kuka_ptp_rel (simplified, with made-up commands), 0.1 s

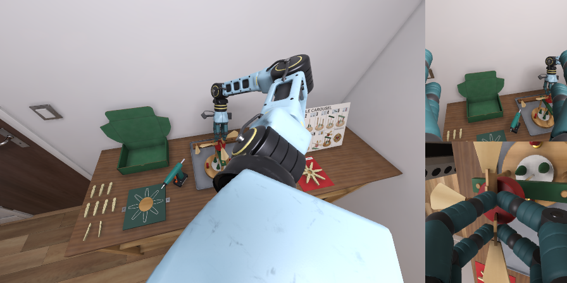R joints 28 100 -60 86 -58 79 -149, 277 -516 270, -21 40 -89, 55 -70 -45, 0, tips 19 -6 130, 19 7 131, -19 7 131, -19 -9 131. L joints 72 43 2 124 -79 79 -72, 349 134 830, 47 -88 -7, -88 -47 -1, 112, tips 19 66 131, 19 -66 131, -19 -66 131, -19 66 131. Torso joints 902. Base. Head -63 49. Camera 89 -71 799, 30 -58 -76, -89 -46 0

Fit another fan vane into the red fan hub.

R: PTP_REL {A1 0.04, A2 3.42, A3 -1.26, A4 5.27, A5 -1.55, A6 -5.74, A7 1.86}
L: PTP_REL {A1 -0.01, A2 0.02, A3 0.05, A4 0.01, A5 0.03, A6 0.02, A7 0.01}
